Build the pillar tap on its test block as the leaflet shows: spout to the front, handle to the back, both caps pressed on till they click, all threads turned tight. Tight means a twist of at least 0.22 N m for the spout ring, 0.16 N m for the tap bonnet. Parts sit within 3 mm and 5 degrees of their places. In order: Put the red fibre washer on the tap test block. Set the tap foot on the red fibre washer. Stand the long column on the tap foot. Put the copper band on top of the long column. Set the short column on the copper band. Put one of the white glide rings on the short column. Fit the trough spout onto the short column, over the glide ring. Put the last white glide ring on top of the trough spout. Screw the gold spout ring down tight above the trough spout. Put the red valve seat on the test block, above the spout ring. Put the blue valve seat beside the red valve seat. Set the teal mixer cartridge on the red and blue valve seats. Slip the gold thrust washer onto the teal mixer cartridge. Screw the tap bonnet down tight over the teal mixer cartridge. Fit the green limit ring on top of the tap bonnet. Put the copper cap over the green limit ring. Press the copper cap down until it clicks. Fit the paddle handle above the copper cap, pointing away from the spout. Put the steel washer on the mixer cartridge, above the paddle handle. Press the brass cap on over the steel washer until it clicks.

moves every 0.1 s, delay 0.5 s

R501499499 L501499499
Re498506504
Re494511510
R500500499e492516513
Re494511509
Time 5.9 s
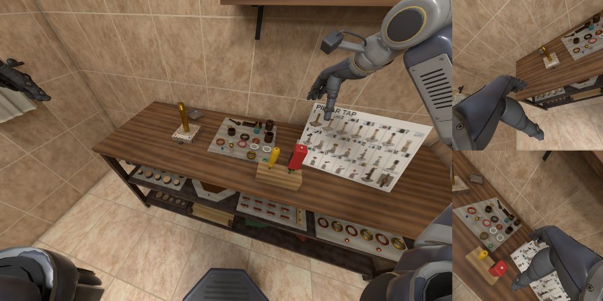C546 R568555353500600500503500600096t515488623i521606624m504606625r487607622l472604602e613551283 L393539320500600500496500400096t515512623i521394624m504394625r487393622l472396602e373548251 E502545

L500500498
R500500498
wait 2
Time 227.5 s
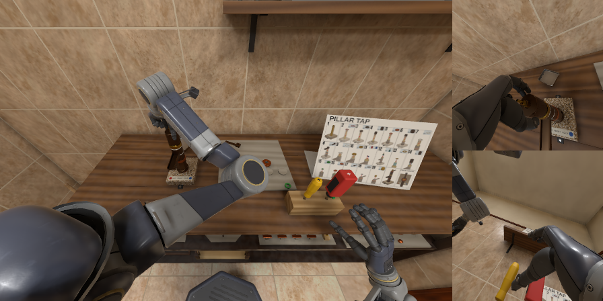C544 R582609293455493589494401489096t515488623i521606624m504606625r487607622l472604602e540635225 L446588370500600500550500413055t515488625i524418625m507419625r490459566l478461560e510575305 E518544

Lt501488498i499504499m500504498r500500498l501500498
Lt501480496i499508498m500507497r500500497
Lt501479496i499509498m499509497r500500497l501500497
L499500499500502500500t501479496i499511498m499511497r500500497
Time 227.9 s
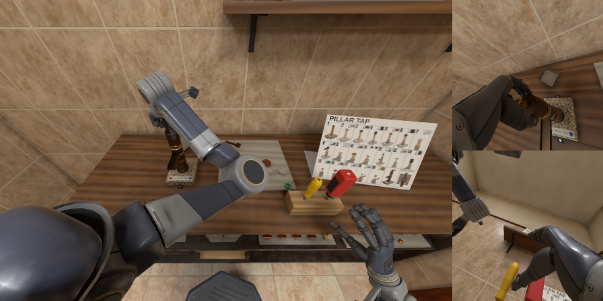C544 R582609293455493589494401489096t515488623i521606624m504606625r487607622l472604602e540635225 L446588370500600500549500413045t515486625i524425626m506426626r490459566l478461560e510575305 E518544

L499500499500512500500r500500497l500500498
L499499499500522500500r500500497l500500498
L500499499500526500500r500500497l500500498e493486511
L500500499500527500500
L500500499500528500500t496480496m501509498r500499497l500499498
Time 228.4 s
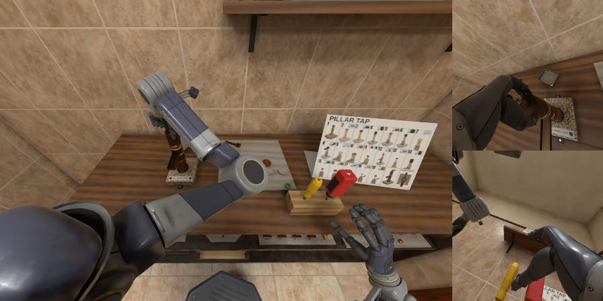C544 R582608293455493589494401489096t515488623i521606624m504606625r487607622l472604602e540635225 L446588370500600500549500413042t515483624i524425625m506426625r490459563l479461557e510575305 E518544

L500499499500527500500
L500499499500520500500t493480496r500499498l500499498
L500500499500513500500e493492507
L501500499500511499500t490480495r500499499l500499499
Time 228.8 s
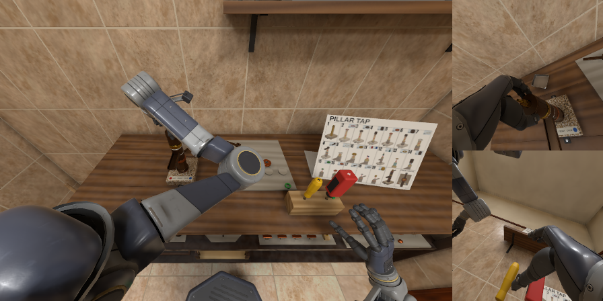C544 R582608293455493589494401489096t515488623i521606624m504606625r487607622l472604602e540635225 L446588369500600500519500402041t519482624i524426625m505427625r490460560l479460554e508571308 E518544

L501499498500511499500
L500499499500498500500t488480495r499499499l500499499
hold
Lt488480495m501509497
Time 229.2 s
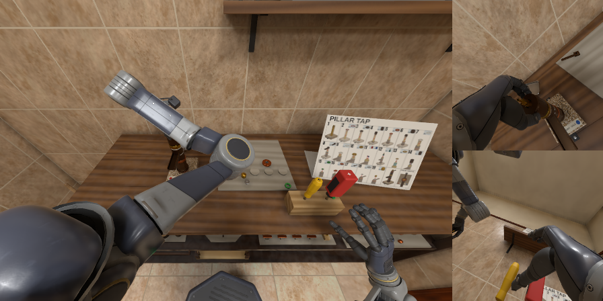C544 R582608293455493589494401489096t515488623i521606624m504606625r487607622l472604602e540635225 L446588370499600500486500401040t521482625i523426625m505428625r490459557l478459552e502567314 E518544

hold
hold
Lt494486497i500507499m501507498
Lt498496500i500502500m500502500
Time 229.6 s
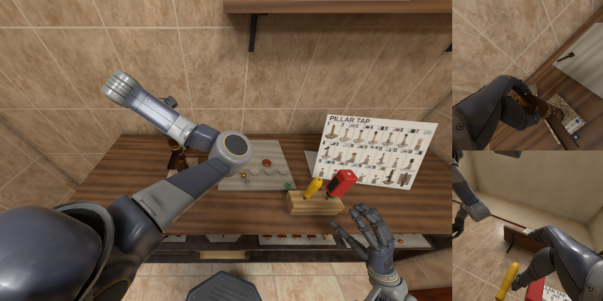C544 R582608293455493589494401489096t515488623i521606624m504606625r487607622l472604602e540635225 L446588370500600500483500401041t519483624i523426625m505427625r490458556l478458551e501565315 E518544

Lt500501500i500499500m500499500
Lt499502500i500498500m500498500
Lt499503500i500497500m500497500
L499500499t499504500i500496500m500495500
Lt498505500i500494500m500494500r500502503l500501501
Lt497502500i500496500r500502506l501502505
Ll501502504
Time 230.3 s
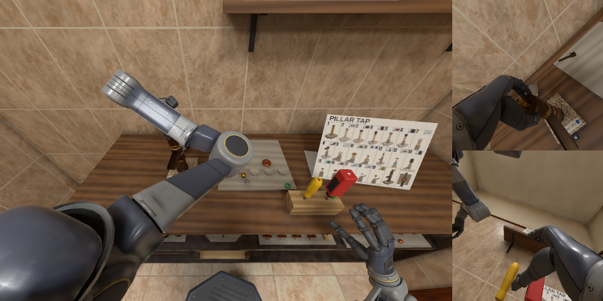C544 R582608293455493589494401489096t515488623i521606624m504606625r487607622l472604602e540635225 L446588370500600500483500401044t519484625i524425625m506425626r489458556l478458551e501565315 E518544

Ll501501505
Lm501500500r500500502l500501504
Lr500500502l500501504
Lr500500502l500500502
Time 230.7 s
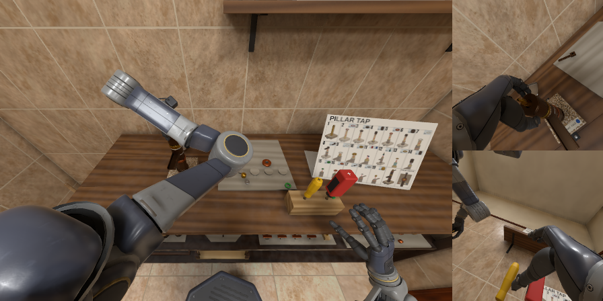C544 R582608293455493589494401489096t515488623i521606624m504606625r487607622l472604602e540635225 L446588370500600500483500402055t518489625i524419625m506419626r490459558l478459552e501565315 E518544

Lr500500502l501500501
Lr500500502
L500498499t499500500
L501491499500501500500
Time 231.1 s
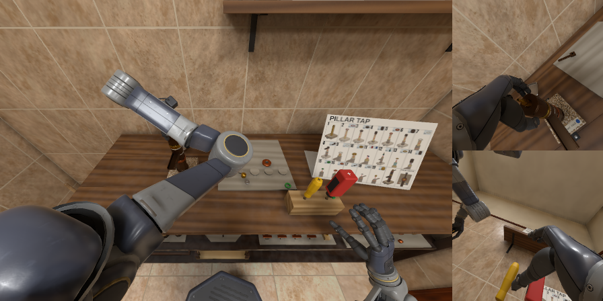C544 R582608293455493589494401489096t515488623i521606624m504606625r487607622l472604602e540635225 L446588370500600500483500402055t516489625i524418625m506418626r490460563l478461558e501565315 E518544

L504486498500502500500
L515490495499505499500
L526495494499508499500e513496489
L524498495499507499500e511496490
L517500496499505499500e508493492
Le506493495
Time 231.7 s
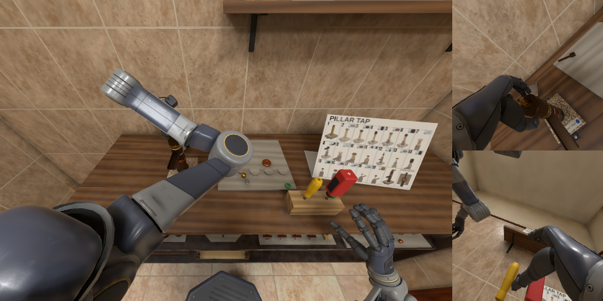C544 R582608293455493589494401489096t515488623i521606624m504606625r487607622l472604602e540635225 L446586370500600500482500402056t515489625i524418625m507418626r490460566l479461560e501565315 E518544

L501500498
hold
hold
Li500499500
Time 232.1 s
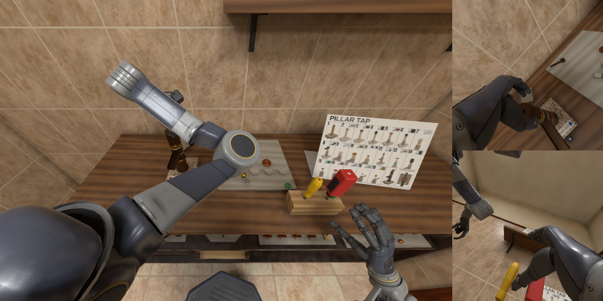C544 R582608293455493589494401489096t515488623i521606624m504606625r487607622l472604602e540635225 L455583368501600499473499404056t515489625i524418625m507418626r490460566l479461560e505562312 E518544

Lt500503500i499495501m499506498
Lt500510501i496487501m498522487
Lt500518500i494481500m499534469
Lt500519498i494483497m500528460
